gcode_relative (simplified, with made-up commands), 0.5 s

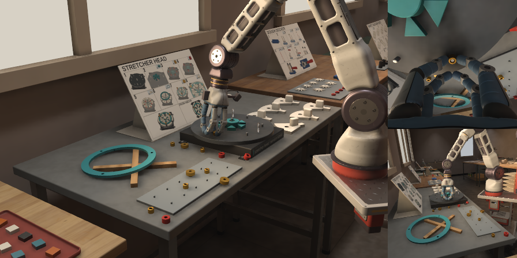R 713 -243 70, 20 9 -98, -29 96 3, 14, tips 18 -14 146, 18 16 147, -18 7 146, -18 -8 146. Base. Camera 954 1147 584, -12 -93 -34, -99 14 -2

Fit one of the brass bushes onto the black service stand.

G91 G1 X0.0 Y0.0 Z0.0 A0.0 B0.0 C0.0 S29.5
M100 (thumb) 0.0 -8.7 0.0
M100 (index) 0.0 6.6 -0.9
M100 (middle) 0.0 12.5 0.3
M100 (ring) 0.0 -9.8 0.3
